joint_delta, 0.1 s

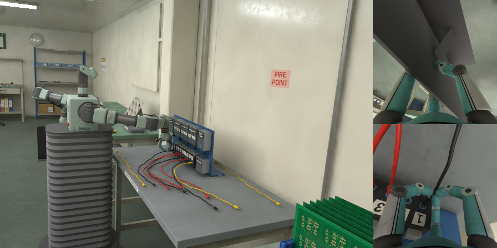R joints 82 17 -89 76 104 -98 1, 601 -69 41, 16 0 -99, 2 100 0, 4, tips 0 -12 133, 8 6 131, -6 6 132. L joints 78 147 -107 112 -122 68 -136, -64 678 51, -2 25 -97, 3 -97 -25, 0, tips 0 7 146, 5 -6 146, -4 -6 145. Torso joints 374. Base. Camera -179 -2113 650, 40 90 -18, 91 -40 6

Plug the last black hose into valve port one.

R499495504481499502486496t500505497i496497498m502496497 L496502505505500502502557t500463468i460527451m538526454 B500500500
